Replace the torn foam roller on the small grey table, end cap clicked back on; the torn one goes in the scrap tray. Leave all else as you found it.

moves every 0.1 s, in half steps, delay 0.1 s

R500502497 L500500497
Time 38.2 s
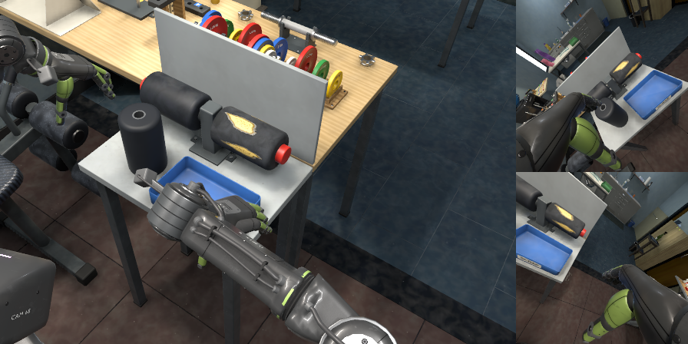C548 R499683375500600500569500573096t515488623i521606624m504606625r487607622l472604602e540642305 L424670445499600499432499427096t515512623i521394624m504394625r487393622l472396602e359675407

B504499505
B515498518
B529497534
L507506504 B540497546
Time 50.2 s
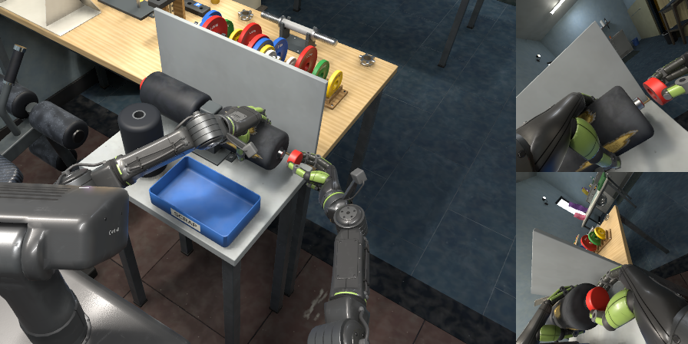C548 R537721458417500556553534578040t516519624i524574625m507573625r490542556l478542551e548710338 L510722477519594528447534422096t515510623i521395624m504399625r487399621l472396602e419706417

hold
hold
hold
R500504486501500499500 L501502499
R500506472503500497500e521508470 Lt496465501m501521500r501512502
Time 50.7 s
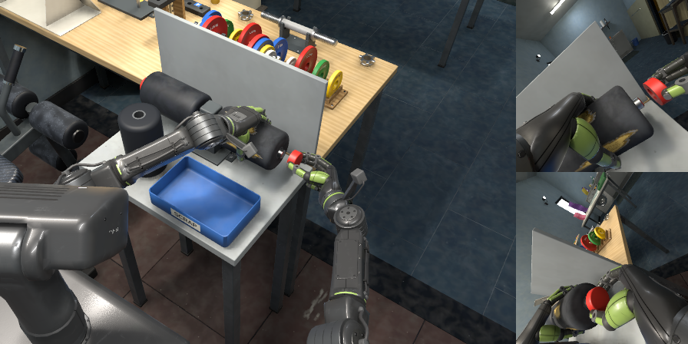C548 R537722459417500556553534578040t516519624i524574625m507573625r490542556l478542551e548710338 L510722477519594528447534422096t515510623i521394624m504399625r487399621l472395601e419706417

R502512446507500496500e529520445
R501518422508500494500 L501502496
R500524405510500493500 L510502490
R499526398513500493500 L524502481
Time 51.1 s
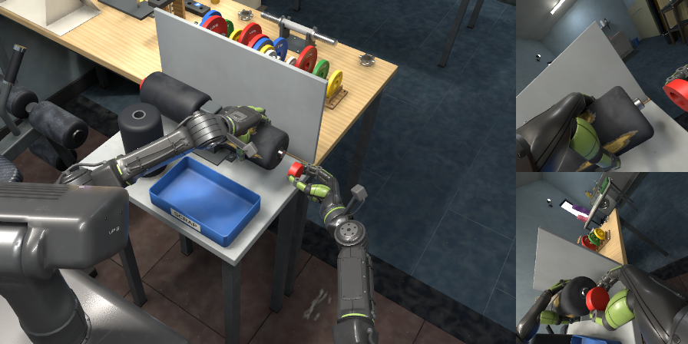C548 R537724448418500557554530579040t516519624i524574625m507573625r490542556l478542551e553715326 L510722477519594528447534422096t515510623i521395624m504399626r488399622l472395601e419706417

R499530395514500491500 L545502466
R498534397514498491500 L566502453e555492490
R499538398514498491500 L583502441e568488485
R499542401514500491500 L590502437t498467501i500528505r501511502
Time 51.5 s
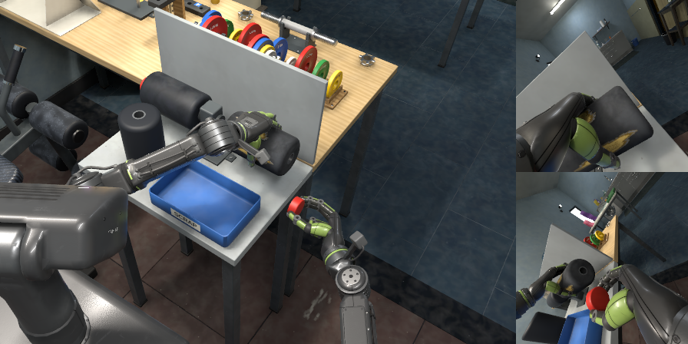C548 R537730426418501557556519581040t516519624i524574625m507573625r490542556l478542551e554725303 L519722471519594528447534422096t514510623i521394624m504399626r487398622l472395601e426706415

R499546401513500493500 L591502435
R498546402513498493500 L590500437
R498542411513498493500 L587500437t502459500i499527505m501518499r500506501e577476467
R495538422511498494500 L581498434e566462475
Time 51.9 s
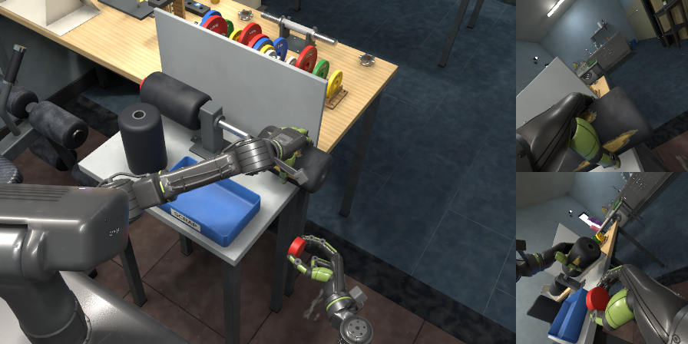C548 R537740402418501557556507582040t516519624i524574625m507573625r490542556l478542551e542734280 L541722456519594528447534422096t514509623i522394624m504398626r487398622l472395601e447703407

R494528443510500496500 L552494430e538462493
R495516465506500497500 L513490426e507474507
R496508484 L467490428t498461500m501520499r501507501e471494524
L430490434e445514530
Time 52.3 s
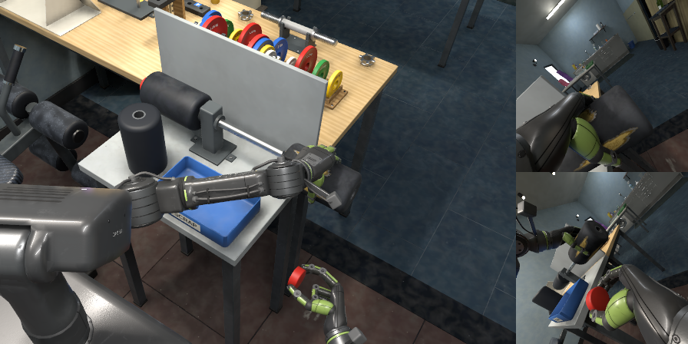C548 R537745391418500557557500582040t516519624i524574625m507573625r490542556l478542551e536736274 L550721441519594529447534422096t517508624i521392623m504397626r487397622l472395601e450698408

L406494456e428526530
L397494480t497461500i499530506e418522532
L393498507e411524528
L393500524t496462500e405522522
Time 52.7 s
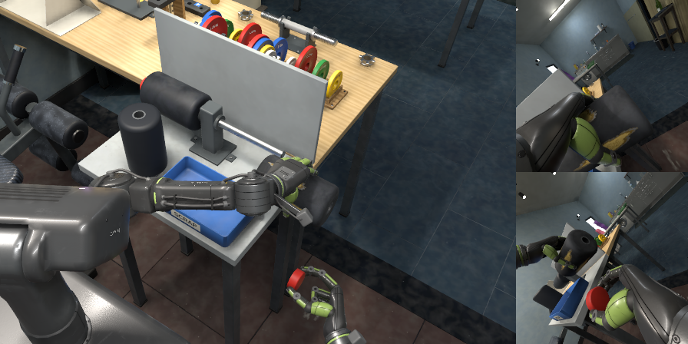C548 R536745391417500556556501583040t516519624i524574625m507573625r490542556l478542551e536736274 L530719433519594529447535422096t516508624i521391623m504397626r487396621l472395601e432704414

L393502532i499530506e401512521
L393500535e397502519
L393502535i499531506r501508501e393496515
L394500534
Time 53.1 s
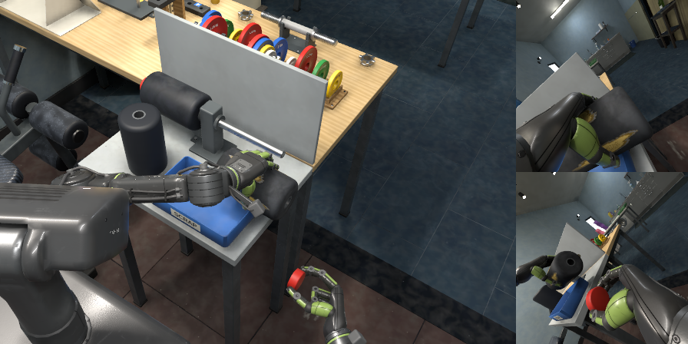C548 R537745391417500556556501583040t516519624i524574625m507573625r490542556l478542551e536736274 L511720438519594528447534422096t513509623i521394624m504398625r487397621l472395601e415706417

L403500531t500461500i499527505
L415500526
L439502516
L463500509
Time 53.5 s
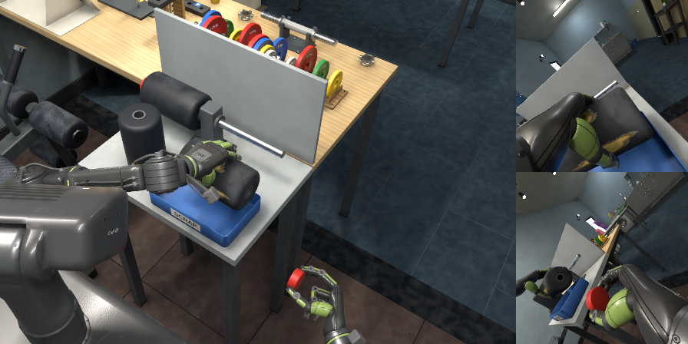C548 R536745391417500556556501583040t516519624i524574625m507573625r490542556l478542551e536736274 L490720445519594528447534422096t513509623i522394624m504398625r487397621l472395601e394705417

L483500503
hold
hold
L499512499
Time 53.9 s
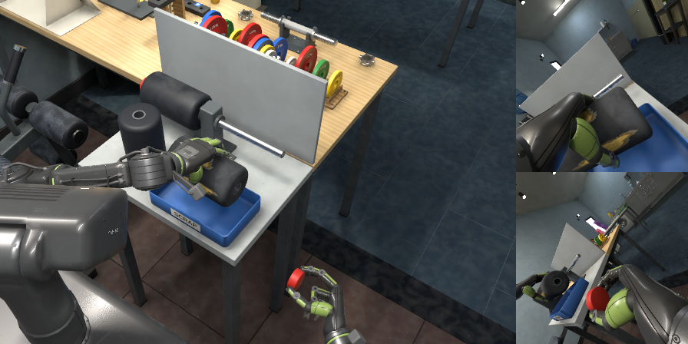C548 R536745391417500556556501583040t516519624i524574625m507573625r490542556l478542551e536736274 L485720446519594528447534422096t513508623i522393624m504397625r487396621l472395601e388704416

L499524499t501462500i498530505r501509502
L497544497e491510492
L496558496e489514489
L496554496e491516489
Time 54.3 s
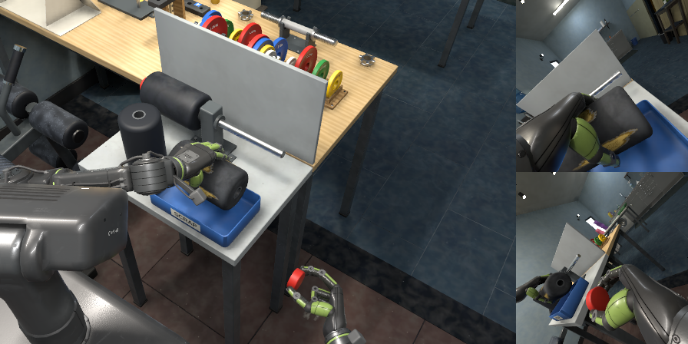C548 R536745391417500556556501583040t516519624i524574625m507573625r490542556l478542551e536736274 L485727446519594528447534422096t515508624i521393624m504397625r487396621l472395601e387706414

L497544497t498471502i499522505m501516500r501506501e494514492
Rt503542484i498477494m499478492r500501500 L500532497t499491502i500507503m500505501r500502500e497508494
L500522497t500501500i500499499m500499500r500499500l500499499
L499510499t500502500i500498499m500497500r500497500l500497498
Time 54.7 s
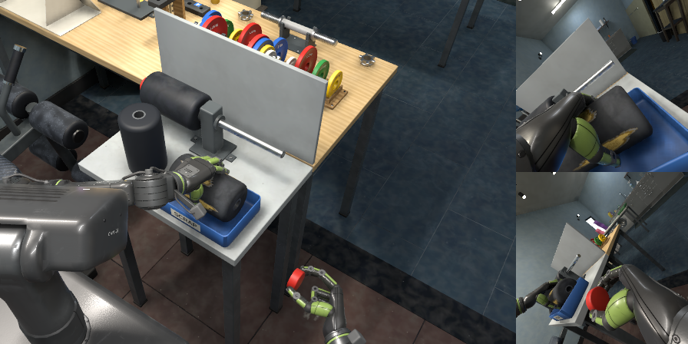C548 R536745391417500556556501583040t515519624i524574626m506573625r490542556l478542551e536736274 L484735446519594528447534422096t515510623i521390623m504396625r487396621l472395601e386709412

Lt500502500i500498498m500495499r500495499l500494496
Lt500509496i500491493m500489495r500490496l500491494
Lt500510494i500494493m500492496r500493496l500495496
Lt500507495i500491491l500500501
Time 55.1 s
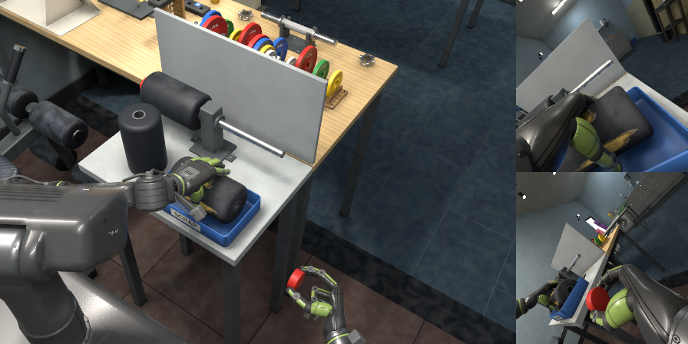C548 R536745391417500556556501583040t514519624i525573626m506573625r490543556l478542551e536736274 L484736445519594528447534422096t515516622i521387621m504391624r487390620l472389597e386709412

Lt500501498i500499499l500502502
Lt502498501i500504504
L500494497t502498502
Rt506542484 L500482497t500499501i500503502m500498498r500497499l500497498
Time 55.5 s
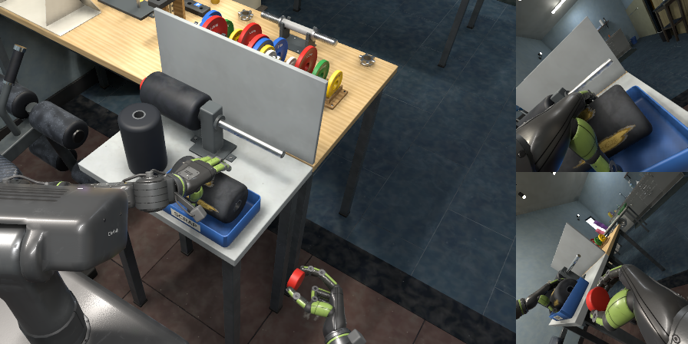C548 R536745391417500556556501583040t514519624i525573626m506573625r490543556l478542551e536736274 L484736446519594528447534422096t516521618i521382616m504386621r487386617l472388597e386709412

L500462500t498508495i500490493m500489492r500488492l499492493
L499442499t498510493
L496424499500500497500t500509494i500492494
L490412502497498494500t500504496l499496496
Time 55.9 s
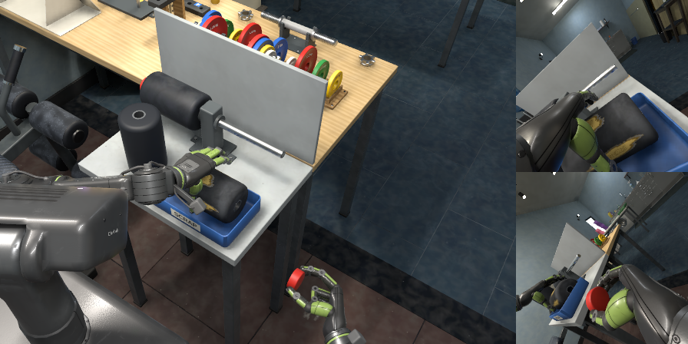C548 R536745391417500556556501583040t515519624i525573626m506573625r490543556l478542551e536736274 L484728445519594528447534422096t515527615i521378614m503378615r487377611l471383592e387707414

L483406506494496489500e492456520
L477404509493496482500e482454516
L472414517490496476500
L469434526488494472500
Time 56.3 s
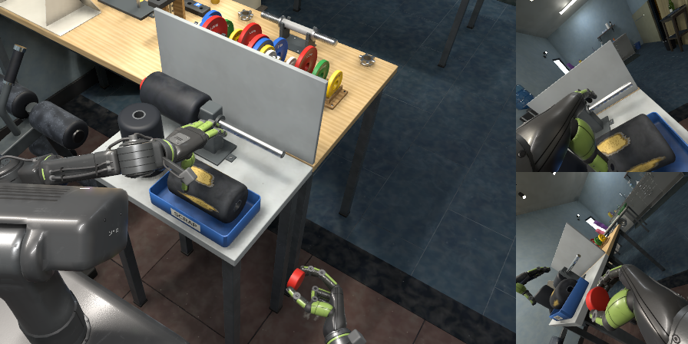C548 R536745391417500556556501583040t516519624i525573626m506573625r490543556l478542551e536736274 L481705447529593525453536419096t515531611i521376612m503375613r487374609l470379588e382697418

L468452530487492468500
L466466531486492466500
L468474533486492466500
L469478531488492466500
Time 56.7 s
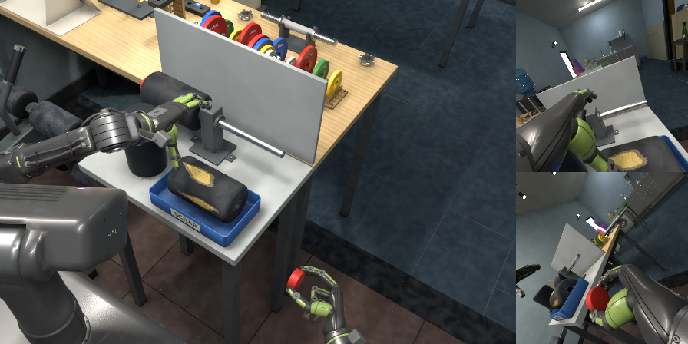C548 R536745391417500556556501583040t516519624i525573626m506573625r490543556l478542551e536736274 L475695454549585518467537413096t515531611i521376612m503375613r487374609l470379588e372695414

L468480530488492466500
L466480531487492468500
L465482530487492468500
L464484529486494466500e457484475
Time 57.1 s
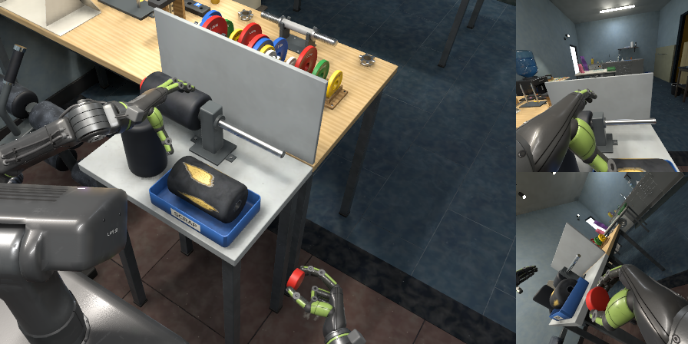C548 R536745391417500556556501583040t516519624i525573626m506573625r490543556l478542551e536736274 L469690460566574514480536409096t515531611i521376612m503375613r487374609l470379588e365694410

L459486527486494466500
L456488527487492468500
L452494526487492468500
Rt506543483i497477493 L448496525488492466500
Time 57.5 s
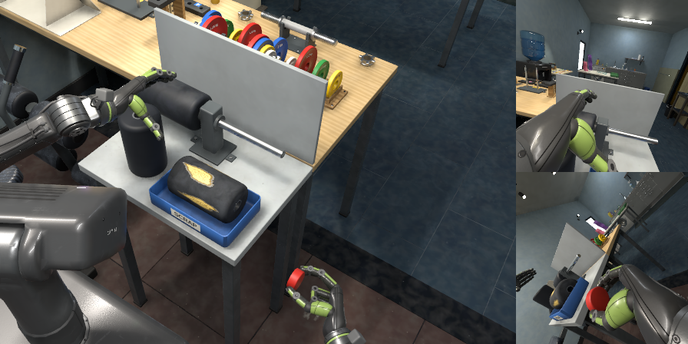C548 R536745391417500556556501583040t516519624i525573626m506573625r490543556l478542551e536736274 L461686466582557512493529405096t515531611i521376612m503375613r487374609l470379588e356692404

L444500523488492466500
L439504522487492468500
L434508519487492468500
L429512518487492468500
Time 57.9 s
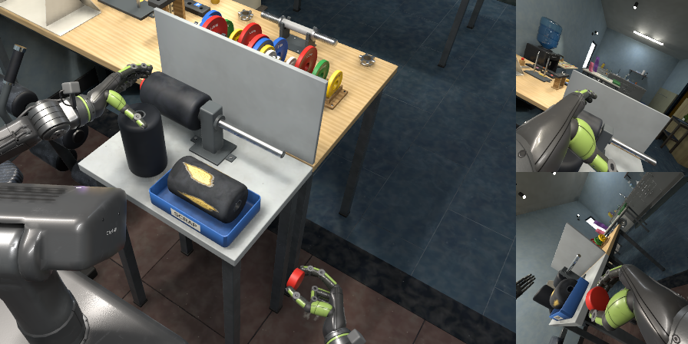C548 R536745391417500556556501583040t517519624i525573626m506573625r490543556l478542551e536736274 L448684472594533513507519402096t515531611i521376612m503375613r487374609l470379588e346688394

L429524518486492466500
L431536519486492466500
R501502499 L437558516487494470500
L449582512490494476500
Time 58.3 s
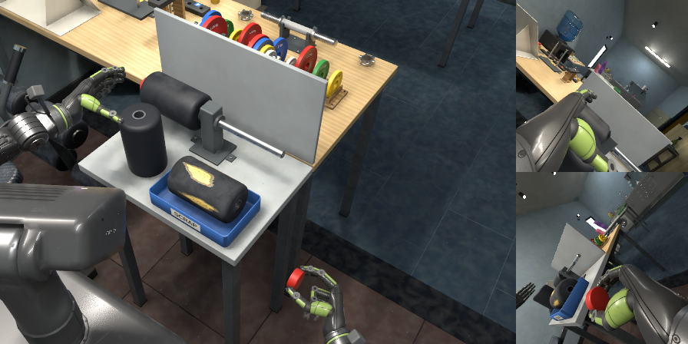C548 R536745391417500556556501583040t517519624i525573626m506573625r490543556l478542551e536736274 L433689477598510516516506401096t515531611i521376612m503375613r487374609l470379588e341688386

L470600505494496483500
L492606500497498492500
L503602497e521552498
L507594496e521548498
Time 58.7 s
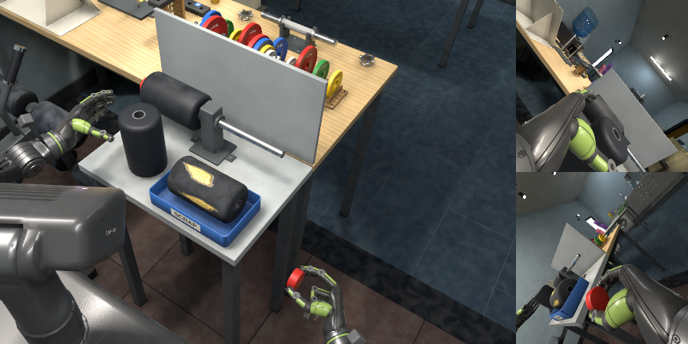C548 R536745391417500556556501583040t517519624i525573626m506573625r490543556l478542551e536736274 L427710478598500519519500402096t515531611i521376612m503375613r487374609l470379588e344697385

L507574496
L506548497500500500500
L503526497
hold
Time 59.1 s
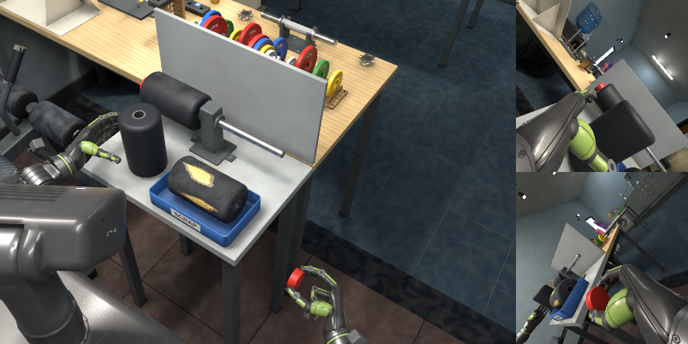C548 R536745391417500556556501583040t517519624i525573626m506573625r490543556l478542551e536736274 L428724477598500518518500402096t515531611i521376612m503375613r487374609l470379588e347703385

hold
L503502500m501502501r500502501l501502502
L513504501t500496503i500504504m501506504r500506504l501505505
L523506503
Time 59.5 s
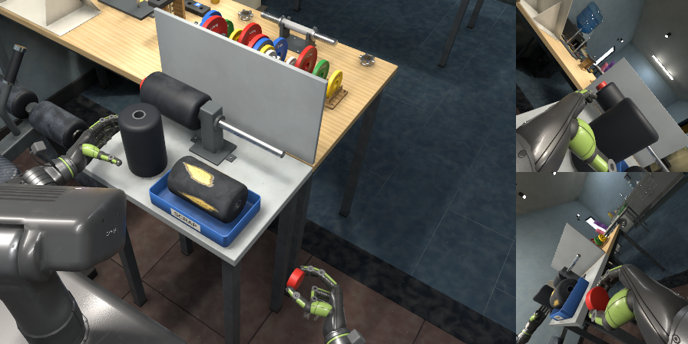C548 R536745391417500556556501583040t517519624i525573626m506573625r490543556l478542551e536736274 L429725477598500519519500402096t515531612i521376612m504377614r487376610l471381590e348704385

L533506504i500505504m500505504r500505504l501504504
L540504505t500498502i500506504m500504503r500504503l501503503
L540502505t500498501
L537502505t500498501
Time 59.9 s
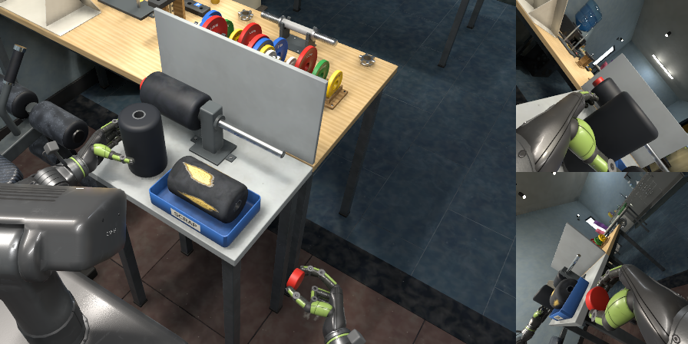C548 R536745391417500556556501583040t517519624i525573626m506573625r490543556l478542551e536736274 L436725479598500518518500402096t515526615i521383618m504383619r487382615l472385595e352710387

L531502505t500497502i500501500
L525500503t500498501i500502501
L514502500t500494503i500504502m500502501
Lt500499501i500499500m499500500
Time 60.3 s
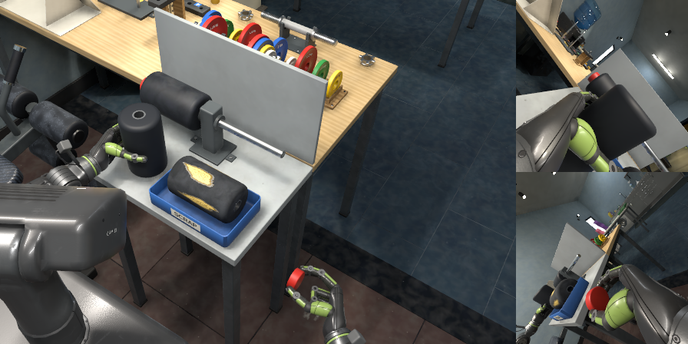C548 R536745391417500556556501583040t517519624i525573626m506573625r490543556l478542551e536736274 L441725480598500519519500402096t516523617i521385619m504384619r487383615l472386595e356713388

Rt503543483 Lm500499500
L500500500t500497502i500504503m500504503r500504503l500505504
hold
Lt500496502i500507504m500506503r500505503l500505504
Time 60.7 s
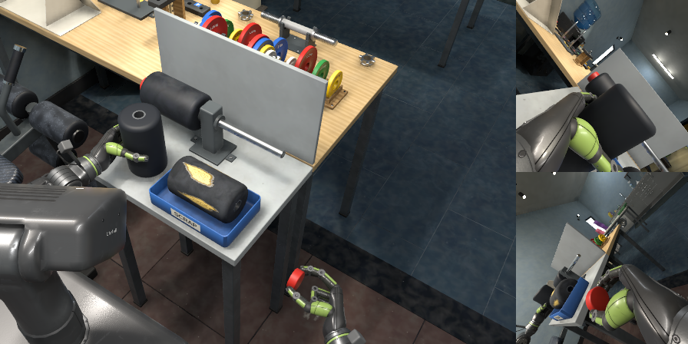C548 R536745391417500556556501583039t516519624i525573626m506573625r490543556l478542551e536736274 L441725480598500519519500402096t515520619i521388621m504387622r487385617l472389598e356713388

Lt500498501i500508503m500506503r500505503l500507505
Lt500495503i500503502m500505503r500505503l500508505
Lt500498501i500501500m500505502r500505503
Lt500501499m500505501r500505502l500501501
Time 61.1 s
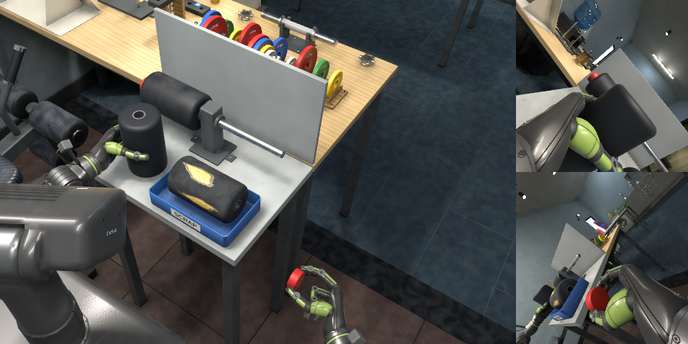C548 R536745391417500556556501583039t516519624i525573626m506573625r490543556l478542551e536736274 L441725480598500519519500402096t515518620i521392623m504392625r487390620l472397603e356713388

Lm500505500r500506501l500497498
Lt500501499i500499500m500505500r500505500
Lm500505500r500505500
Lm500505500r500505500l499498499
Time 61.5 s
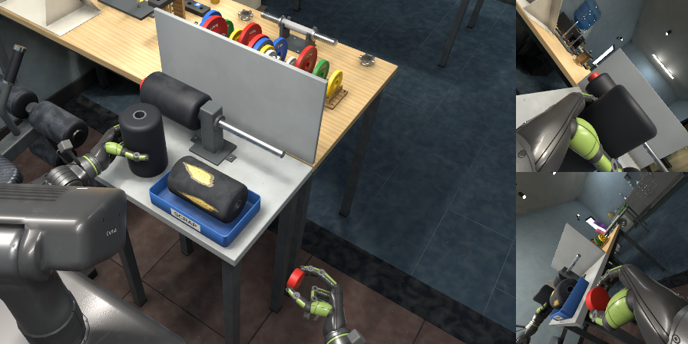C548 R536745391417500556556501583039t516519624i525573626m506573625r490543556l478542551e536736274 L441725480598500519519500402096t515519619i521391623m504399625r487397622l473396603e356713388

Lm500505500r500505500
Lt500493502i500505502m500502500r500502500l499501501
Rt506543483i496477493 Lt500476505i500514504m500506500r500503500l500501501
Lt501460505i499523505m500511501r500506501l500502501
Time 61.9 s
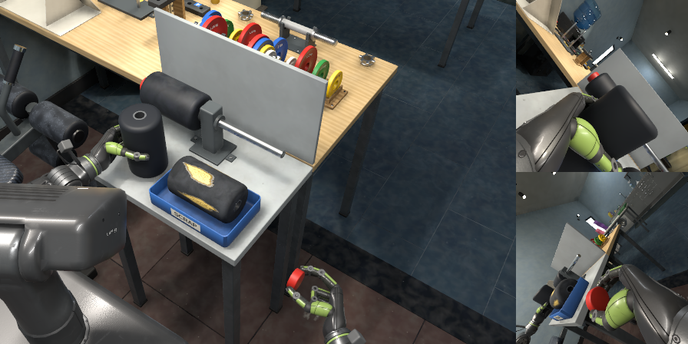C548 R536745391417500556556501583039t516519624i525573626m506573625r490543556l478542551e536736274 L441725480598500519519500402096t515516620i521393624m504401625r487401622l472396602e356713388

Lt501458503i499524504m500514500r500508501l500502501
Lt501457502i499524504m500518499r500509501l500503502
Ll500503502
Lt500457502r501509501
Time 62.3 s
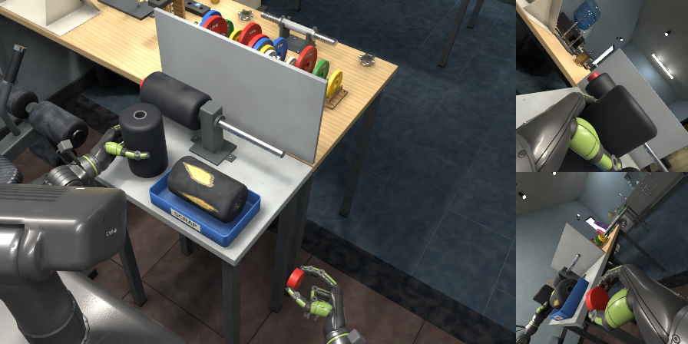C548 R536745391417500556556501583040t518519625i524574626m506573625r490543556l478542551e536736274 L441725480598500519519501402096t516512622i520398625m504402625r487402622l472399604e356713388

hold
hold
Rt503543483
Lt497458501i500524504
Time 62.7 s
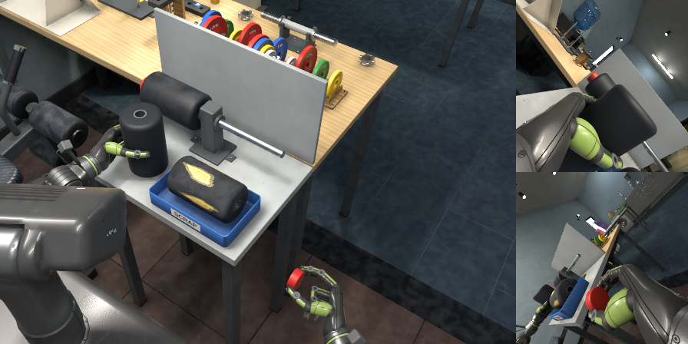C548 R536745391417500556556501583040t518519625i524574626m506573625r490543556l478542551e536736274 L441725480598500519519501402096t518511623i520397625m504401625r487401622l472400605e356713388

L503504497
Lt494459501m501520499
hold
Lt492460500i501527505
hold
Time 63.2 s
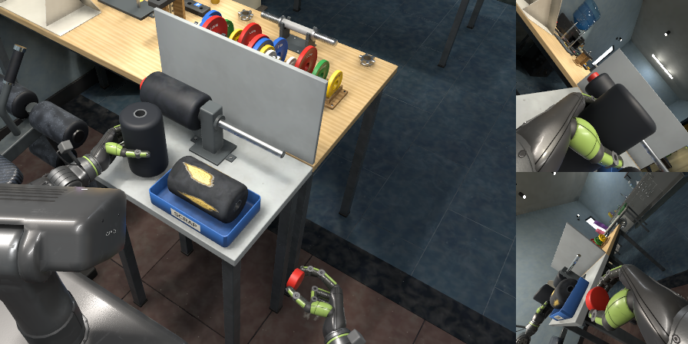C548 R536745391417500556556501583040t517519625i524573626m506573625r490543556l478542551e536736274 L441725480598500519519501402096t518510623i521394624m504400625r487400622l473399604e356713388

L501502499
L501492499t491460500
L501476499
Rt502543484 L503446497501502504500
L507424493504502510500t490461500m502521499r502511501l500502501
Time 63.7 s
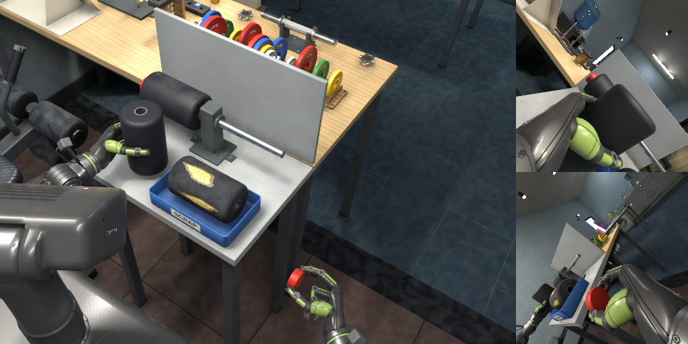C548 R536745391417500556556501583040t517519625i524573626m506573625r490543556l478542551e536736274 L442722479598501519519500402096t517510623i521394624m503399625r487400622l472398604e355713387

L514414486509504520500
L520416480512506528500
L521426479512508528500
L518442481512508525500
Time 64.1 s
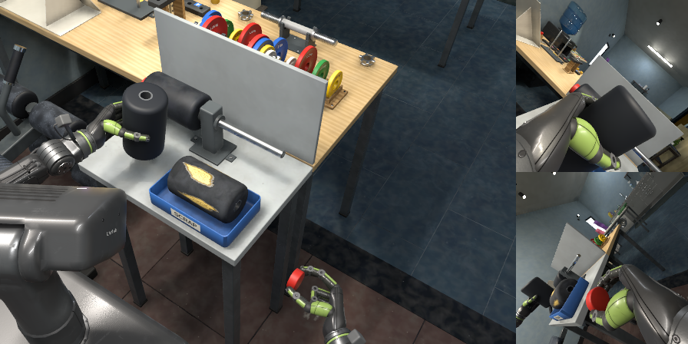C548 R536745391417500556556501583040t515519625i524573625m506573625r490543556l478542551e536736274 L446703476597518515513510401096t514511623i521395624m504400625r488400622l473398603e351705390

L513460487510504518500
L508476491506502511500t494461501i500526505l498503502
L506490494
hold
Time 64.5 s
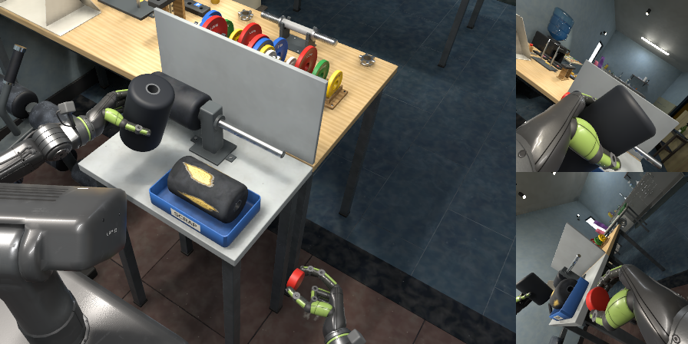C548 R536745391417500556556501583040t515519625i524573625m506573625r490543556l478542551e536736274 L447698474595527514510516402096t514511623i521394624m504400625r487399621l472397603e350700392

Lt495462501i500528505
L500498497
hold
L507498496501502504500
L517498491504502510500
L534496483509504517500
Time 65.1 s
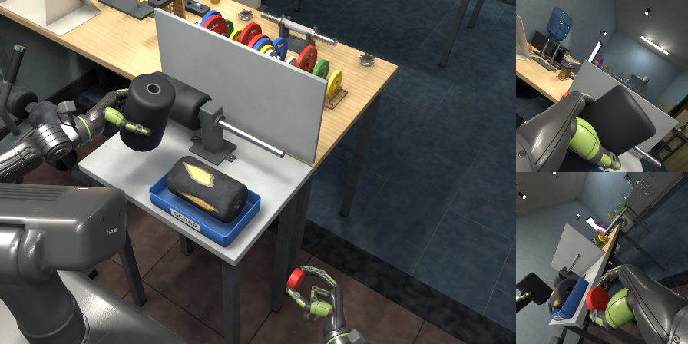C548 R536745391417500556556501583040t515519625i524573625m506573625r490543556l478542551e536736274 L448697474595529513508517402096t514511623i521395624m504399626r487399621l472397603e350700393

L548498477512506525500t496463501i499527505r501512502e519494527
Rt505543483 L558494473512506531500
L562494471514508534500
L563494470514508534500
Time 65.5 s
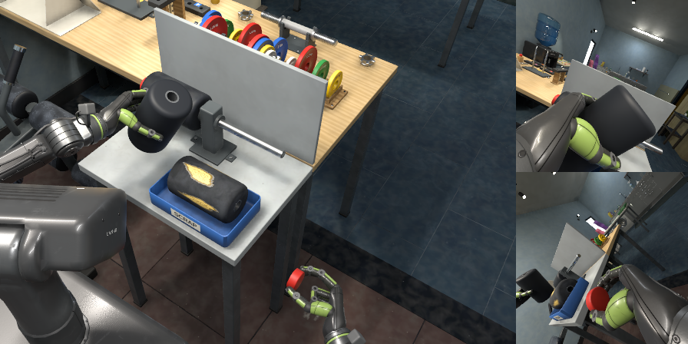C548 R536745391417500556556501583040t515519624i524573625m506573625r490543556l478542551e536736274 L459697469588546512500525403096t514511623i521394624m504399626r487399622l472397603e356700399

L562494468514508534500t496464501r502511502
L563496467514508534500
L565496468514508534500
L563496470514508534500i499529505r501510501
